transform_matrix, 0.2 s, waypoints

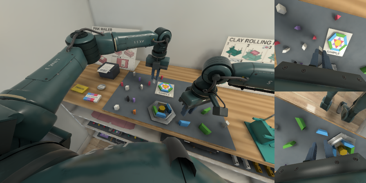R 386 -106 74, 1 0 -100, -61 80 0, 24. L 551 73 101, 1 1 -100, 0 -100 -1, 13. Base. Camera 106 27 418, 67 23 -70, 33 -95 0
right matrix: -0.796 -0.605 0.005 0.386 -0.605 0.796 -0.002 -0.106 -0.003 -0.005 -1.000 0.074; gripper: 0.024
left matrix: 1.000 -0.002 0.009 0.551 -0.002 -1.000 0.007 0.073 0.009 -0.007 -1.000 0.101; gripper: 0.013
base: 0.000 0.000 0.000

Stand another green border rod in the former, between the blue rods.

right matrix: -0.760 -0.649 -0.003 0.362 -0.649 0.760 -0.005 -0.178 0.005 -0.002 -1.000 0.068
left matrix: 0.965 0.262 -0.002 0.461 0.262 -0.965 0.004 0.041 -0.001 -0.004 -1.000 0.101; gripper: 0.011
